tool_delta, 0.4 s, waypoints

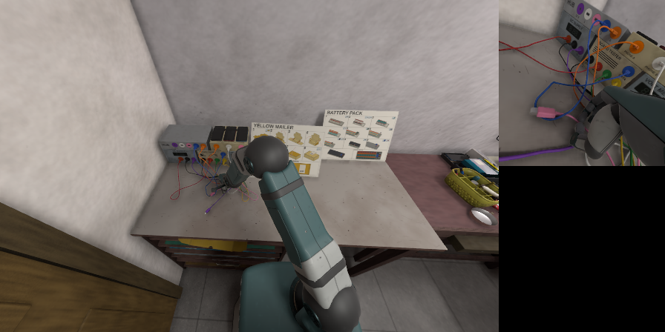R -148 759 527, -16 98 -6, -31 0 95, 0, tips 18 34 106, 19 52 108, 6 44 74. Base. Camera 757, 0 74 68, 100 0 0

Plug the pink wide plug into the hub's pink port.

R500500504500500500500t500504499i500495498m500500497 B500500500
